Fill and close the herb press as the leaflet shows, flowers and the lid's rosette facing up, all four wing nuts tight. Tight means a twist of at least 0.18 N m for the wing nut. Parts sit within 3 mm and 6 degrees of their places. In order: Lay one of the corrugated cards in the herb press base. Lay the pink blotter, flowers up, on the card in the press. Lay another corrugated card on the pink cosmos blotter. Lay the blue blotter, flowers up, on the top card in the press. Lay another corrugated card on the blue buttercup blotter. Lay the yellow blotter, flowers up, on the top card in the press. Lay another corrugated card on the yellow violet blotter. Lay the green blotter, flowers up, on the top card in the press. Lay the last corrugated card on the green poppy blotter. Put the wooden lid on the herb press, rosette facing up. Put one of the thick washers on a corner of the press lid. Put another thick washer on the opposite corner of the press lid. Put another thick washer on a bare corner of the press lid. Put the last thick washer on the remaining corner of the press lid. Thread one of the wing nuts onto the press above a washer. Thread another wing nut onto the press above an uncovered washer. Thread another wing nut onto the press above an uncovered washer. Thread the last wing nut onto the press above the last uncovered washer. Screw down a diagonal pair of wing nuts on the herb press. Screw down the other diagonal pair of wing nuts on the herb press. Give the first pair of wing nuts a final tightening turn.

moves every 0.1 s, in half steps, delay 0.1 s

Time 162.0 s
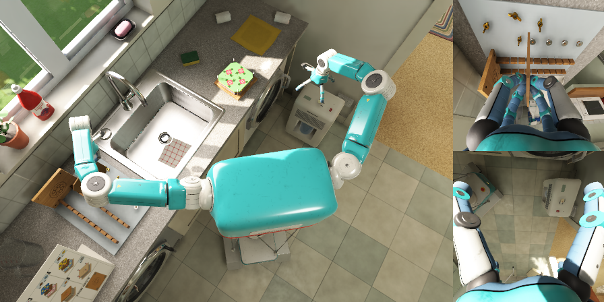C569 R600828464499600501596501526126t500407609i592500610m500592611r407500610e630739407 L350805356489591459594524526005t500508623i509500623m500490622r492500622e386746312

L620490551505482484500
L621490550504482482500
L620488551506484481500e499508528
L620490551507484482500
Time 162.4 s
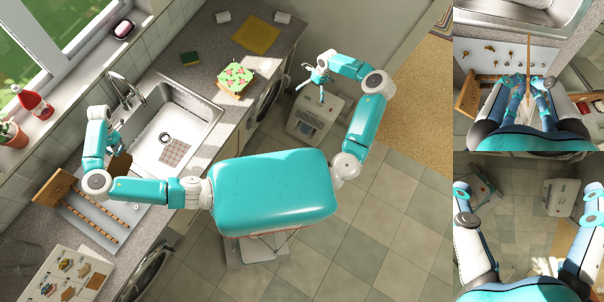C569 R600828464499600501596501526126t500407609i592500610m500592611r407500610e630739407 L374803366503592461592513537005t500508623i509500623m500490622r492500622e385747315

L618490549505482484500
L620490551504482482500
L620488551506482481500i475501482m501521486r522501485
L618490549505482484500i475501482m501521486r521501485
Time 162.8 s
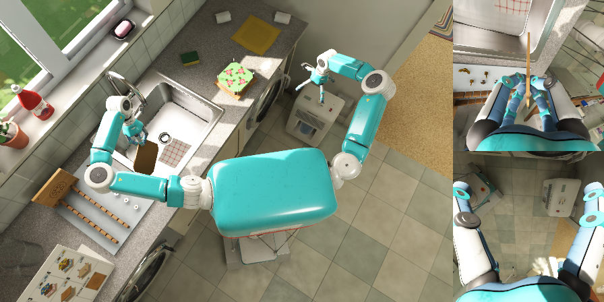C569 R600828464499600501596501526126t500407609i592500610m500592611r407500610e630739407 L404801379522592467587498550005t500508623i509500623m500490622r492500622e385751323

L618490549505484484500i475501482m501521486r521501485
L618490549504484482500i475501482m501521486r521501485
L621490550506482481500i475501482m501521486r521501485e512520553
L618488549507482482500i475501482m502521486r521501485
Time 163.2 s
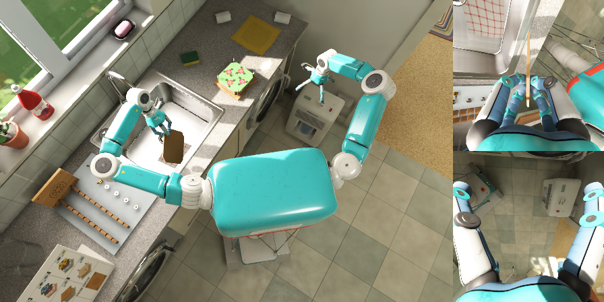C569 R600828464499600501596501526126t500407609i592500610m500592611r407500610e630739407 L430799390537589473579486560005t500508623i509500623m500490622r492500622e386756334

L618488549505482484500i475501482m502521486r521501485
L618488549505484484500i475501482m502521486r521501485
L618490549505484484500i475501482m502521486r521501485
L618490549507482482500i475501482m502521486r521501485
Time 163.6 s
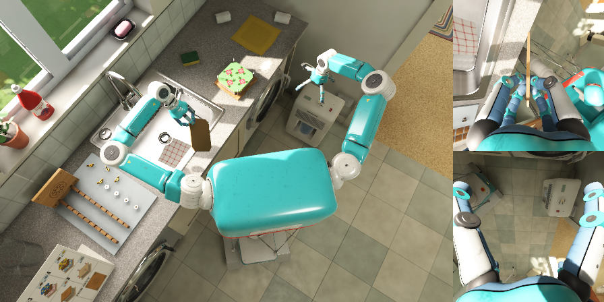C569 R600828464499600501596501526126t500407609i592500610m500592611r407500610e630739407 L456797401550585482568474568005t500508623i509500623m500490622r492500622e391761348

L621490550506482481500t501483489i475501482m502521486r521501485
L620490548504484482500t501483489i475501482m502521486r521501485
L617488548505484484500t501483489i475501482m502521486r521501485
L614488547505484484500t501483489i475501482m502521486r521501485
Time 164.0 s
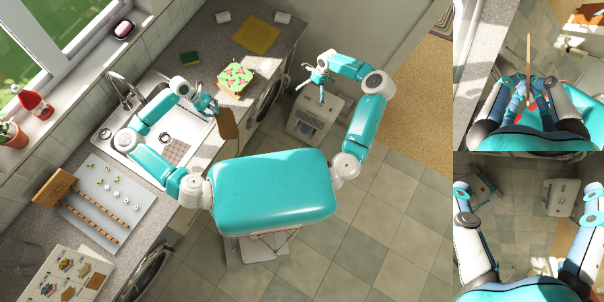C569 R600828464499600501596501526126t500407609i592500610m500592611r407500610e630739407 L483796413562578492555464575005t500508623i509500623m500490622r492500622e400766363

L597490540505486486500t501483489i475501482m502521486r521501485
L573494528504488489500t501483489i475501482m502521486r521502485
L543494515504492492500t501483489i475502482m502521486r521502485
Lt501483489i475502482m502521486r521502485
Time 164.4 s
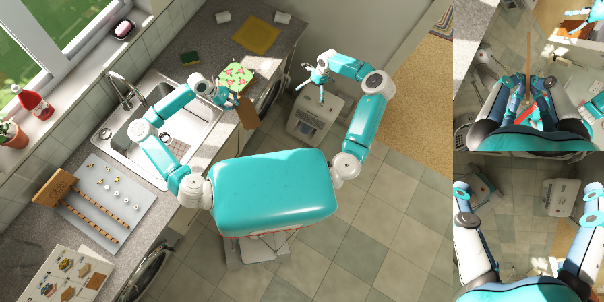C569 R600828464499600501596501526126t500407609i592500610m500592611r407500610e630739407 L502794421569572500544457579005t500508623i509500623m500490622r492500622e411769374

L502496499t501483489i475502482m502521486r521502485
Lt501483489i475502482m502521486r521502485
Lt501483489i474502482m502521486r521502485
Lt501483489i474502482m502521486r521502485
Lt501483489i474502482m502521486r521502485
Lt501483489i474502482m502521486r521502485
Lt501483489i474502482m502521486r521502486
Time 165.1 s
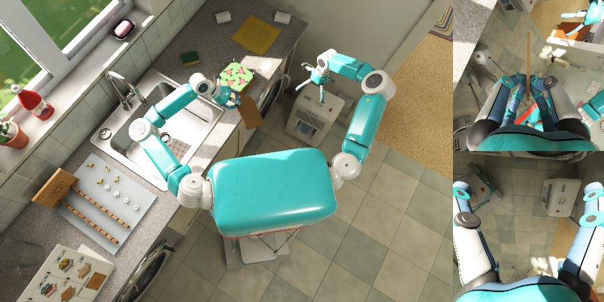C569 R600828464499600501596501526126t500407609i592500610m500592611r407500610e630739407 L503794421570572501543457579005t500508623i509500623m500490622r492500622e412770375

Lt501483489i474502482m502521486r521502486
Lt501483489i474502482m502521486r521502486
Lt501483489i474502482m503521486r521502486
Lt501483489i474502482m503521486r521502486
Lt501483489i474502482m503521486r521502486 B500500506
Lt501483489i474502482m503521486r521502486 B501500517
Lt501483489i474502482m503521486r521502486 B502500531
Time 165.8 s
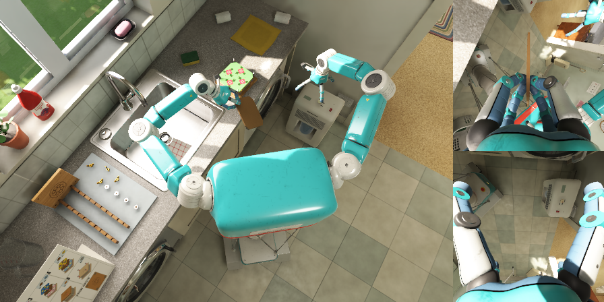C569 R598828465498600501596501527126t500407609i592500610m500592611r407500610e630739407 L502794421570572502543457579005t500508623i509500623m500490622r492500622e411770374

R497496500 L498498497t501483489i474502482m503521486r521502486 B502501542
L496498498t501483489i474502482m503521486r521502486 B503503551
R497498499 Lt501483489i474502482m503521486r521502486 B504504558
L498498501t501483489i474502482m503521486r521502486 B504506565
